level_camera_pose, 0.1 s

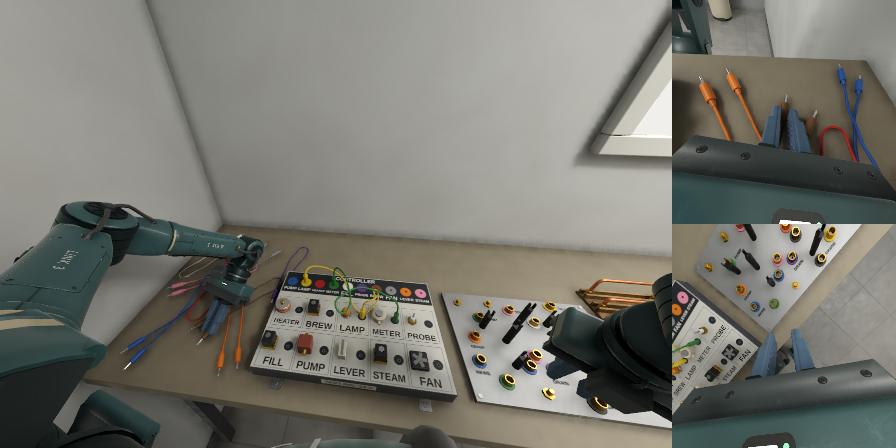R 324 351 134, 17 97 19, 73 1 -69, 22. L -308 520 311, -35 58 -73, -91 0 42, 11. Base. Head 20 34. Camera 537, 0 56 83, 100 0 0
R581588284517597519573501431022 L423630328465558427409500542011 B500500500 E500500

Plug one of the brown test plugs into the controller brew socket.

L423625328465559427409500542000 E499500
